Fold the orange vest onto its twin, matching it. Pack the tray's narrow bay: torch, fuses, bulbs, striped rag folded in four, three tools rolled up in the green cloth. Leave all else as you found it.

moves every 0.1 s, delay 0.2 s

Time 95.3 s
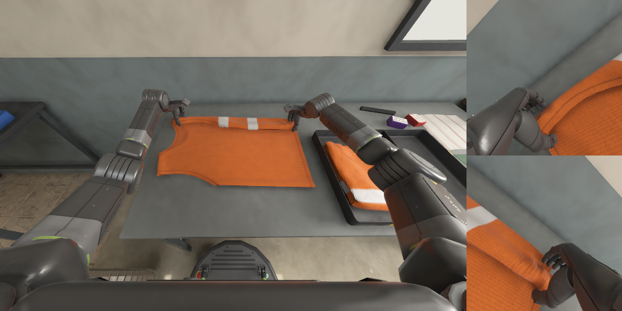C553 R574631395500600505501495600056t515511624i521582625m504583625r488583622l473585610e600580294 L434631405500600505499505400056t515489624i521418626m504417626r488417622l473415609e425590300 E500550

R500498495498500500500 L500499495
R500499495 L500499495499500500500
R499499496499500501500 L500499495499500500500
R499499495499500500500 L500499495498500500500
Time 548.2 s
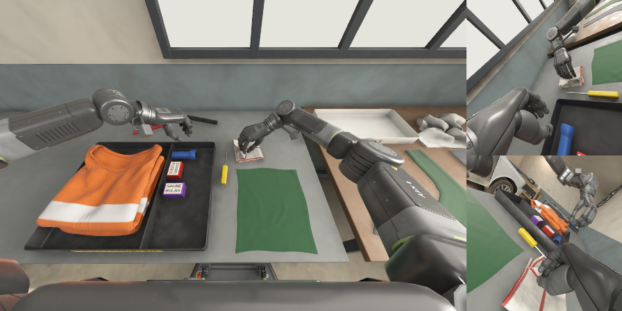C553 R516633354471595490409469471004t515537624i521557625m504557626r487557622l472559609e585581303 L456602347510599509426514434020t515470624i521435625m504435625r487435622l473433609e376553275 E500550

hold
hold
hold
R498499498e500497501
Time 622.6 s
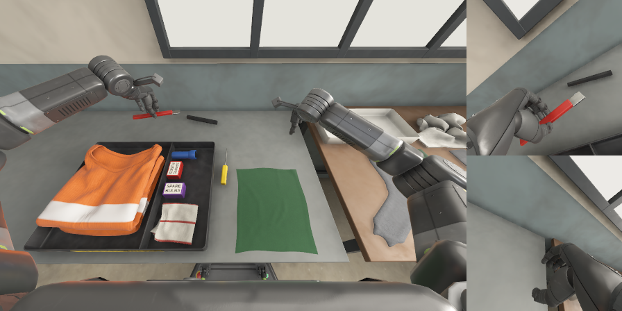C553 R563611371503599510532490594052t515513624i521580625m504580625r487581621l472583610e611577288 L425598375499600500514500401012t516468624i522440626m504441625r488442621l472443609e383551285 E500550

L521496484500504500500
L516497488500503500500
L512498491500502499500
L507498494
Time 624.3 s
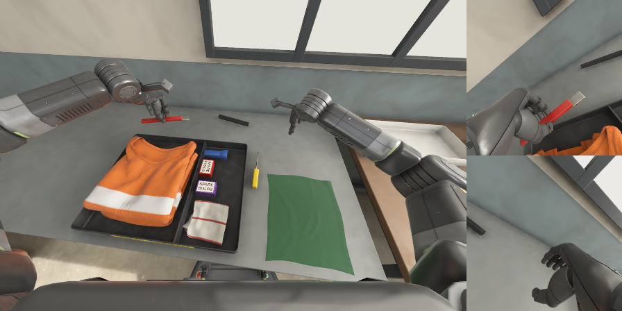C553 R553610376503599510531490594052t515513624i521580625m504580625r487581621l472583610e601576292 L426595370500600500505500400012t516468624i522440626m504441625r488442621l472443609e373548287 E500550

L504498498500500500500 B504539538
B503528527
B502514514
hold
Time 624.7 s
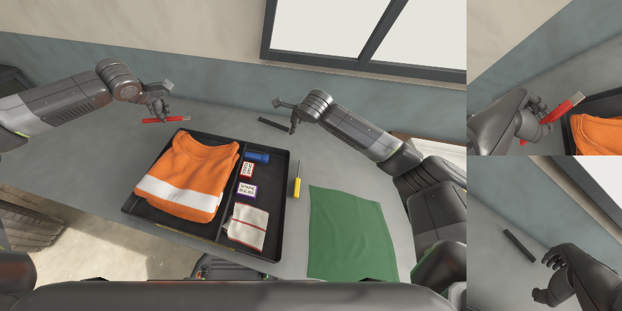C554 R557611374503599510531490594052t515513624i521580625m504580625r487581621l472583610e606578290 L430597368500600500505500400012t516468624i522440626m504441625r488442621l472443609e377550286 E500550

hold
hold
L497499499
hold
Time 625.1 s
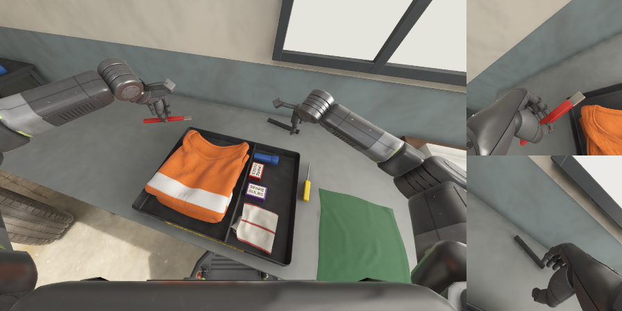C553 R562610372503599510532490594052t515513624i521580625m504580625r487581621l472583610e609576288 L435595367500600500505500400012t516468624i522440626m504441625r488442621l472443609e381548285 E500550

hold
hold
hold
R501499500t500502500l500501500
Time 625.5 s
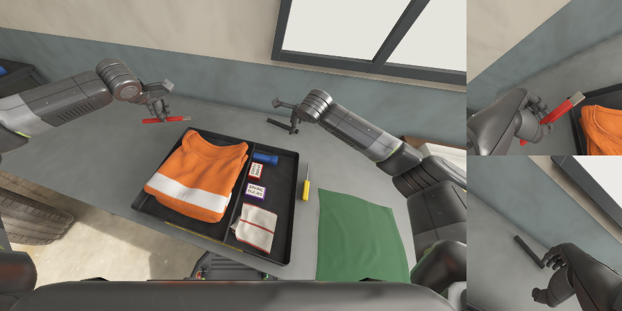C553 R560610372503599510531490594052t515513624i521580625m504580625r487581621l472583610e608576289 L433595367500600500505500400012t516468624i522440626m504441625r488442621l472443609e380548285 E500550

R500500503500501500500t500504500i500499500m500499500r500497500l500497500
R499500508500502500500t501513499i500494500m500497500
R499502514500503500500t500502500i500499500m500499500 Lt500473490r500505498
R500504519500504500500t501511498i500494499m500496499
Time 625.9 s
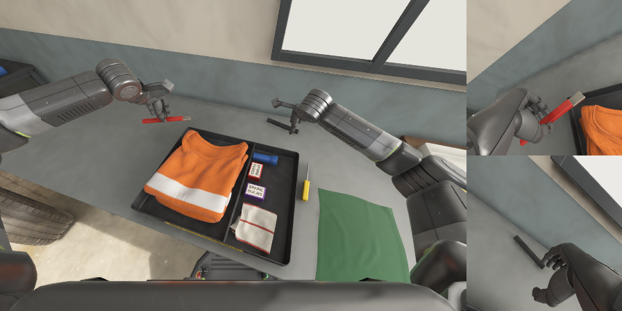C553 R560610373503599510532490594050t515515624i521580625m504580625r487580621l472583610e607576289 L433595367500600500505500400012t516468624i522440626m504441625r488442621l472443609e380548285 E500550

R500507524500505500500t500495500i500501500m500499500
R500509527499506500500
R500512528499507500500
R500514528499507500500
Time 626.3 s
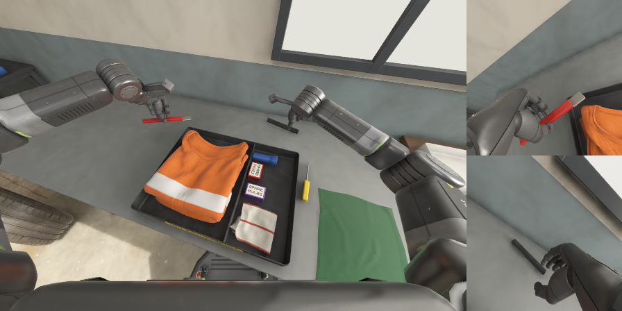C553 R560613382503600509538490592040t516522624i521576625m504577625r487578621l472580610e599577295 L433595367500600500505500400012t515468625i522441626m504441625r487442621l472443609e380548285 E500550

R501516527499507501500
R501517526499508501500
R502520524499508501500
R502521522498507501500
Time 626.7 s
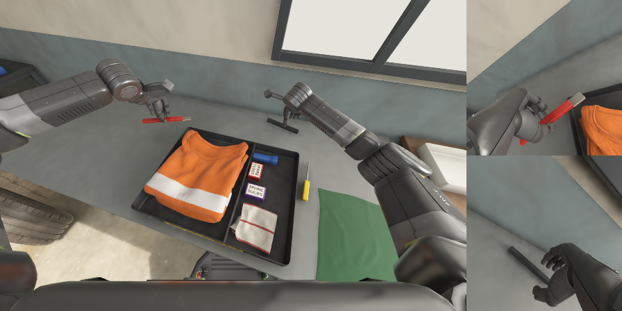C553 R560618392503600506545493589045t515517624i521577625m504577625r487578621l472580610e591578300 L433595367500600500505500400012t515468625i522441626m504441625r487442621l472443609e380548285 E500550

R503521517499506501500
R502518510500504501500
R502516503
R501512500
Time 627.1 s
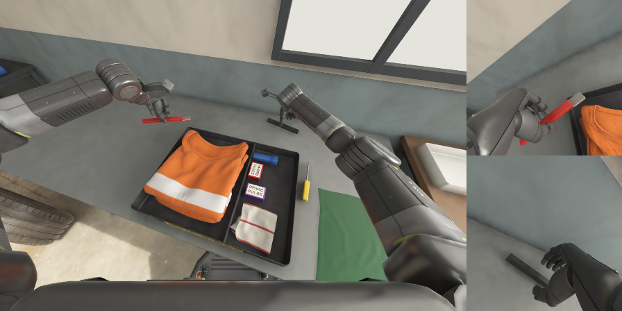C553 R560627401502600503554496584045t515517624i521577625m504577625r487578621l472580610e579578305 L433595367500600500505500400012t515468625i522441626m504441625r487442621l472443609e380548285 E500550

R501506499500500500500
hold
hold
hold
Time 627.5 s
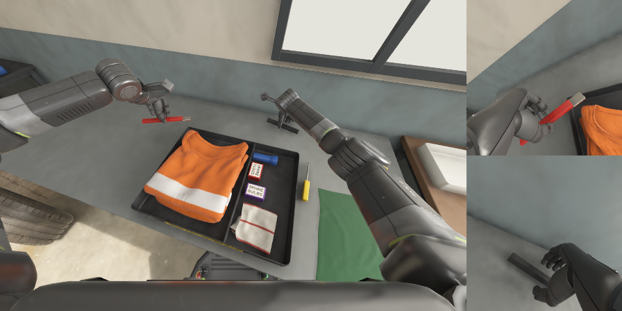C553 R561632402502600503555497583045t515517624i521577625m504577625r487578621l472580610e576579306 L433595367500600500505500400012t515468625i522441626m504441625r487442621l472443609e380548285 E500550

R501500499
R501501499
R500503499
R500504499
R500504498
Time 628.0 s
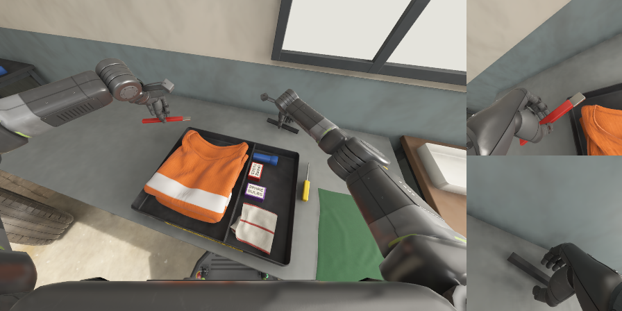C553 R561633402502600503556497583045t515517624i521577625m504577625r487578621l472580610e576579306 L433595367500600500505500400012t515468625i522441626m504441625r487442621l472443609e380548285 E500550

R500503498
R500503498
R501504499
R501504499
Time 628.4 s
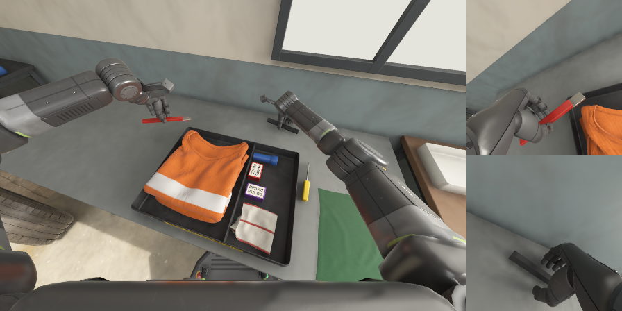C553 R561634402502600503555497583045t515517624i521577625m504577625r487578621l472580610e576580305 L433595367500600500505500400012t515468625i522441626m504441625r487442621l472443609e380548285 E500550

R500504499
R500499499
Rt500499501
hold
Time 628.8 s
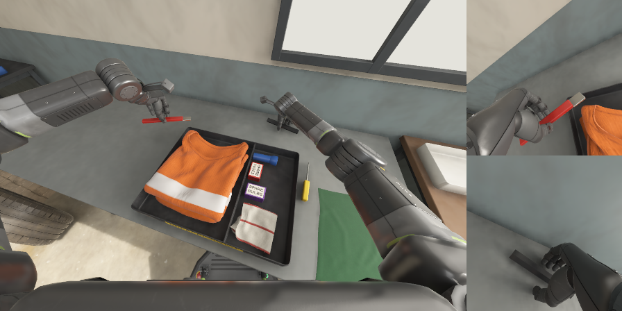C553 R561635402502600503555496583045t515517624i521577625m504577625r487578621l472580610e575580306 L433595367500600500505500400012t515468625i522441626m504441625r487442621l472443609e380548285 E500550

hold
hold
hold
Rt500505500i500496500m500495500r500495500l500497500
hold
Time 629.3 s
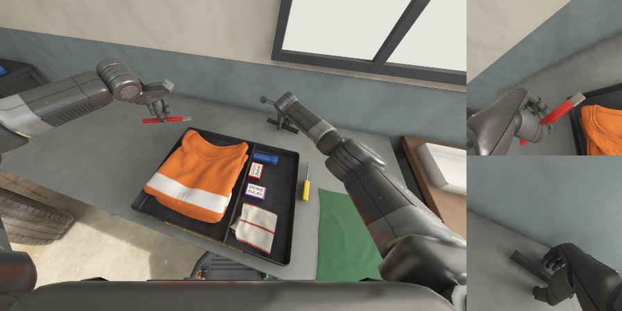C553 R560635402502600503555497583046t515517625i521577625m504577625r487578621l472580610e575580306 L433595367500600500505500400012t515468625i522441626m504441625r487442621l472443609e380548285 E500550

Rt500506499i500496500m500495500r500495500l500497500
R501499499t500505499i500496500m500495500r500495500l500497500
Rt500505500i500496500m500495500r500495500l500496500
Ri500496500m500495500r500495500
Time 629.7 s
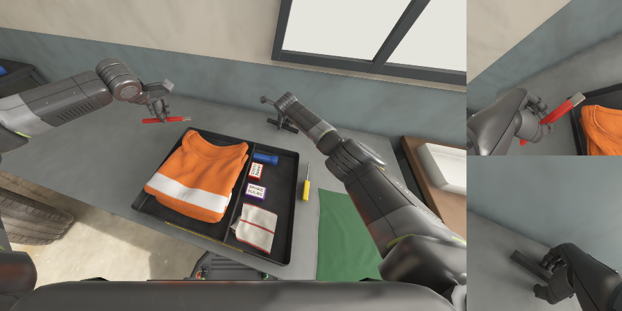C553 R560635402502600503555497583036t515521624i521573625m504572625r487572621l472577610e575580306 L433595367500600500505500400012t515468625i522441626m504441625r487442621l472443609e380548285 E500550

Rt500503500i500496500m500495500r500495500l500496500
Rt500504500i500496500m500501500r500495500l500496500
Rt500504500i500496500m500502500r500495500l500496500
Rt500504500i500496500r500495500l500495500
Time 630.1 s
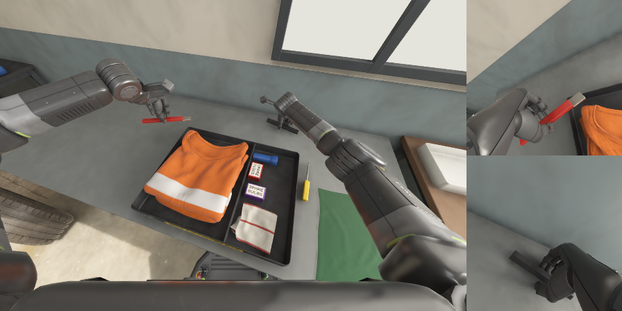C553 R560635402502600503556497583025t515526624i521567625m504566625r487565621l472571610e575580305 L433595367500600500505500400012t515468625i522441626m504441625r487442621l472443609e380548285 E500550

Rt500504500i500496500r501500500l500494500
Rt500499500i500496500r500501500l500494500 Li498518492m500506497r501505498
Rt501509498i500496499m500497499r500498500
Rt503527490i500488495m500493497r500497499
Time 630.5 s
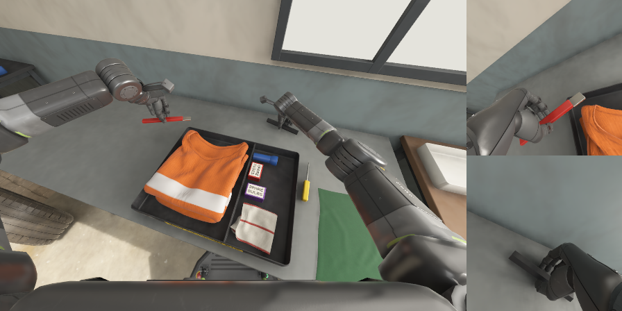C553 R560635402502600503555497583023t515528625i521564626m504568625r488563622l472565610e575580305 L433595367500600500505500400012t515468625i522441626m504441625r487442621l472443609e380548285 E500550

Rt505541480i499480492m500489496r501494498
R501499499t505542477i499476489m500490496r501493497
Rt504538479i499473488m501489496r501492497
R501499499t504536481i499471488
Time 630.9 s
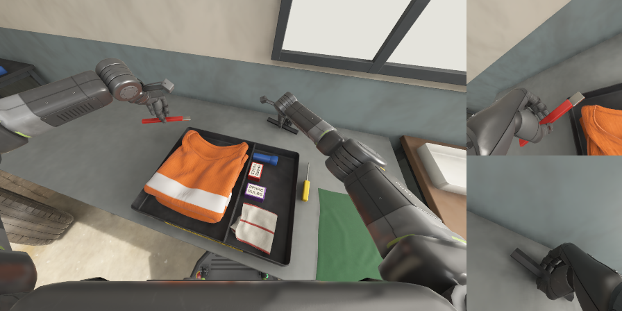C553 R560635402502600503555497583015t516536623i521566626m504565624r488563622l472563610e575580305 L433595367500600500505500400012t515468625i520441625m504441625r488443621l472443609e380548285 E500550

hold
Rt503536480i499471487
R500500499
hold
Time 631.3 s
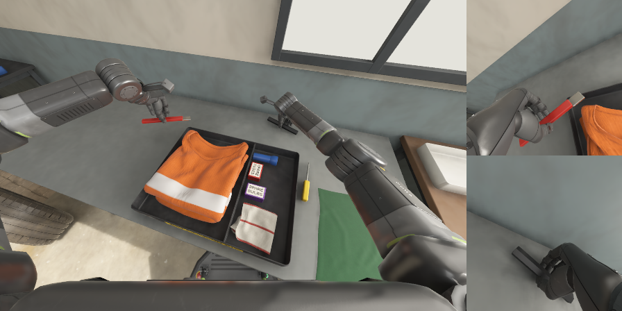C553 R561635402502600503555496583014t517535623i521565626m505564624r488561621l472563610e575580305 L433595367500600500505500400012t515468625i520441625m504441625r488443621l472443609e380548285 E500550

hold
hold
R501499498
hold
Rt501536480
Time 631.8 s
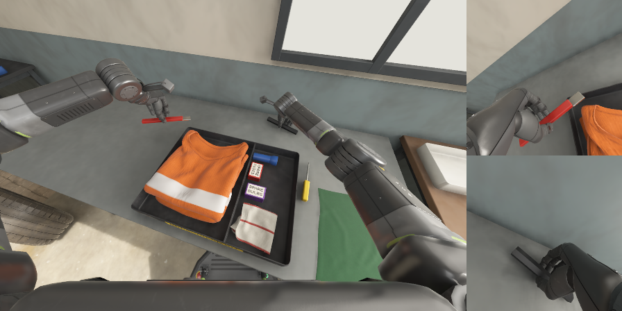C553 R560635402502600503555496583014t517535623i522565626m505564624r488562621l472563610e575580306 L433595367500600500505500400012t515468625i520441625m504441625r488443621l472443609e380548285 E500550

hold
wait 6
Rt501536481i497471487
R501500499
hold
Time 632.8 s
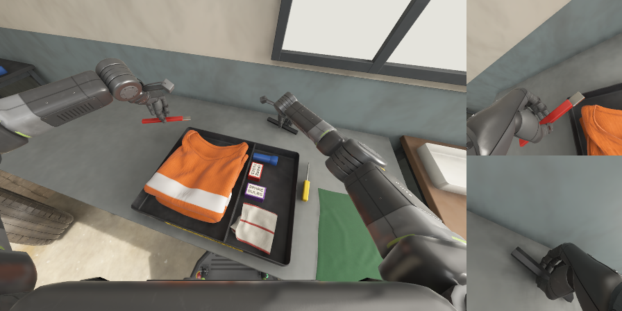C553 R561635402502600503556497583014t517535623i523565626m505564624r488562621l472563610e575581305 L433595367500600500505500400012t515468625i520441625m504441625r488443621l472443609e380548285 E500550

hold
R501498499
R501497499
R500495499
R500492499t500536481m500489495
R500489498
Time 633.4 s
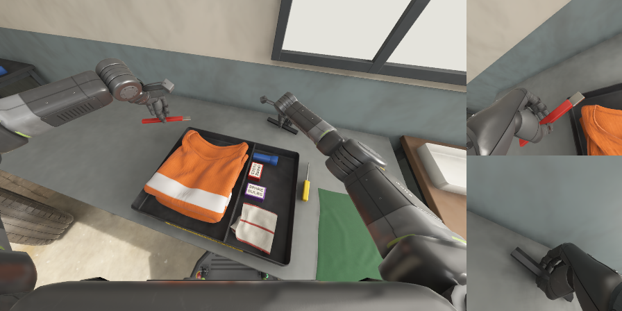C553 R561635402502600503556497583014t517535623i523565626m505564624r488562621l472563610e575581305 L433595367500600500505500400012t515468625i520441625m504441625r488443621l472443609e380548285 E500550

R500488498
R500488498 Lt500472488i500517493m501505498r500504498
R501488498
R501489498
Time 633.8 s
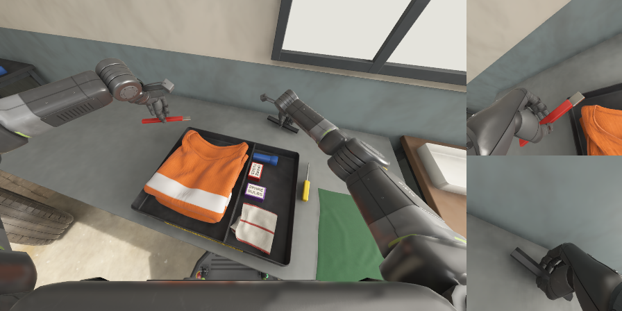C553 R560632401502600503555497583014t517535623i523565626m505564624r488562621l472563610e576580305 L433595367500600500505500400012t515468625i520441625m504441625r488443621l472443609e380548285 E500550

R501491499
R500493499
R500494499
Rt500535482i497471486
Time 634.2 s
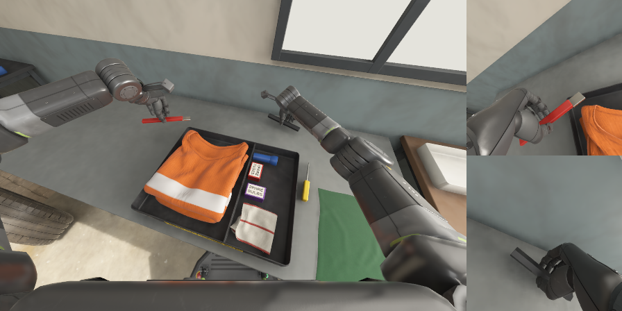C553 R560628401502600503556497583014t517535623i523565626m505564624r488562621l472563610e578579305 L433595367500600500505500400012t515468624i521441625m505441625r487443621l472443609e380548285 E500550

hold
hold
hold
hold
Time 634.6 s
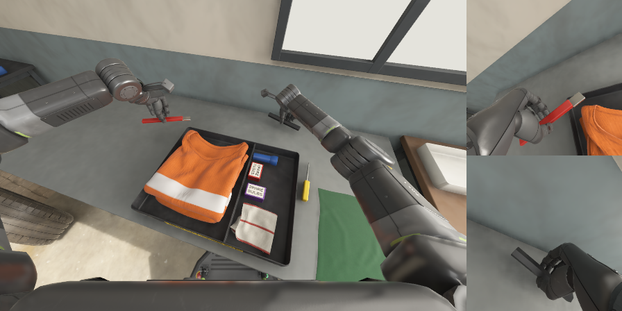C553 R560627401502600503556497583014t516535623i520565625m505564624r488562621l472563610e578578305 L433595367500600500505500400012t515468624i521441625m505441625r487443621l472443609e380548285 E500550

E493500
E475501
E447503
E416505
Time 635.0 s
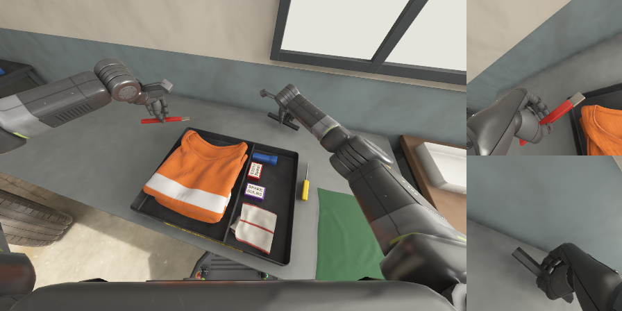C553 R559627401502600503555497583014t516535623i519564625m505563624r488561621l472563610e577578306 L433595366500600500505500400012t515468624i521441625m505441625r487443621l472443609e379548284 E499550

E387507
E364508
E349509
E343509
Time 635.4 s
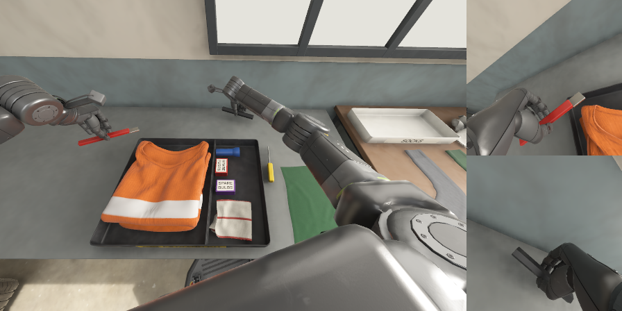C553 R505627413501600503527497596014t516535623i519564625m505563624r488561621l472563610e551578328 L395595341500600500536500407012t515468624i521441625m505441625r487443621l472443609e370548246 E473552

E347509
E359508
E381507
E410505
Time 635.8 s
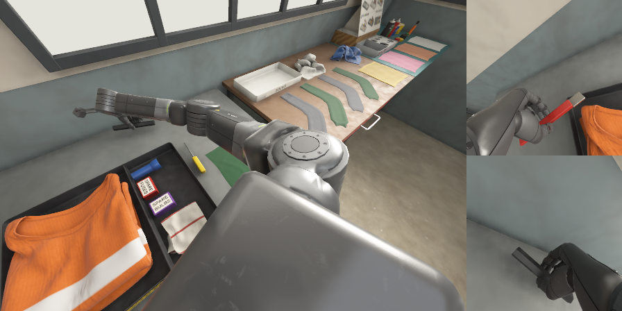C555 R393628377499600503462497592014t516535623i519564625m505563624r488561621l472563610e482579338 L351596253500600500586500448012t515468624i521441625m505441625r487443621l472443609e389549162 E435554

Rt500535482 E443504
hold
hold
hold
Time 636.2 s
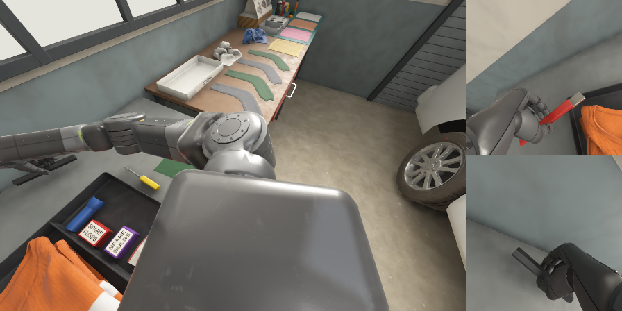C555 R339631317497600502426497567014t515535623i519564625m505563624r488561621l472563610e436582320 L355598186500600500600500491012t515468624i521441625m505441625r487443621l472443609e429552122 E417555

hold
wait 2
R503494499500499500500
R505489498500498500500
R506482496500497500500
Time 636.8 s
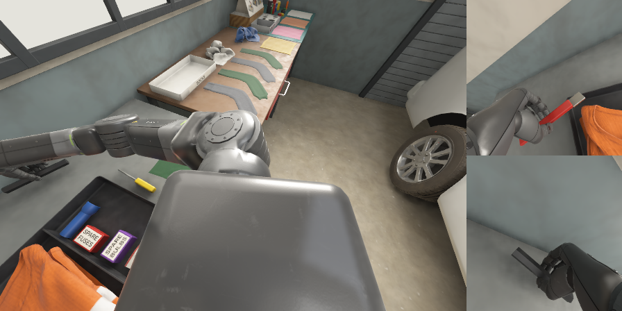C555 R335629312497600502423497564014t515535623i519564625m505563624r488561621l472563610e432580320 L356597183500600500600500494012t515468624i521441625m505441625r487443621l472443609e432550121 E416555

R508478493500496500500
R513476488500493500500t500534483
R519478483500490500500
R523482479500487500500
